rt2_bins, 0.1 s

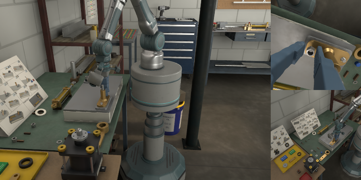R 257 397 930, 0 -1 -100, -9 100 -1, 28. Base. Camera -32 1458 1441, 11 -91 -41, -99 -12 0

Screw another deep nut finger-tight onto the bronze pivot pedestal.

0 126 127 128 127 128 171 176 128 128 128
